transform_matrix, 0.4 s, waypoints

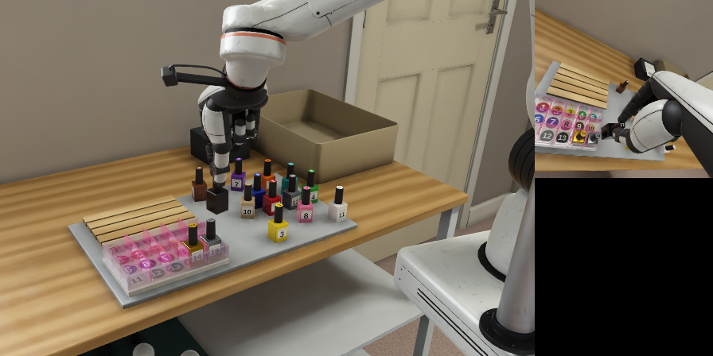R 352 455 189, 0 1 -100, 99 -11 0, 1, tips 21 51 177, 22 83 178, 9 63 90, -14 59 80, -31 59 72. Camera -487 717 593, 83 -35 -43, -37 -93 4
matrix: 0.114 0.994 0.004 0.352 0.994 -0.114 0.005 0.455 0.005 0.003 -1.000 0.189; gripper: 0.001; thumb: 0.021 0.051 0.177; index: 0.022 0.083 0.178; middle: 0.009 0.063 0.090; ring: -0.014 0.059 0.080; little: -0.031 0.059 0.072

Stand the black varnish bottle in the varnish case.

matrix: 0.320 0.948 -0.001 0.332 0.948 -0.320 0.007 0.529 0.006 -0.003 -1.000 0.179; gripper: 0.000; thumb: 0.022 0.061 0.174; index: 0.024 0.073 0.175; middle: 0.009 0.063 0.089; ring: -0.015 0.061 0.079; little: -0.031 0.060 0.072
